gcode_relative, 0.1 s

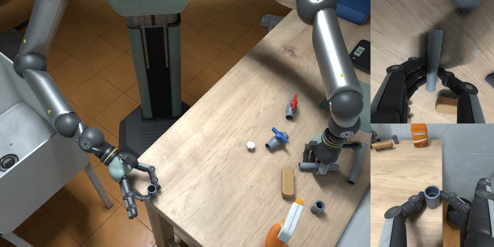R 671 -33 28, 58 71 -40, 79 -61 5, 21, tips 0 -20 144, 23 90 139, 0 18 146, -23 90 139. L 628 480 23, 0 0 -100, 99 -14 0, 16, tips 0 17 144, 23 -16 147, 0 -16 147, -23 -16 147. Camera 1068 32 940, -57 5 -82, 9 100 0

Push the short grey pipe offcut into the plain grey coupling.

T1 G91 G1 X0.0 Y0.0 Z0.0 A0.0 B0.0 C0.0 S5.7
T1 M100 (index) 0.0 -1.3 0.4
T2 G91 G1 X-0.3 Y-0.7 Z10.3 A0.0 B0.0 C0.0 S1.4
T2 M100 (thumb) 0.0 0.9 1.3
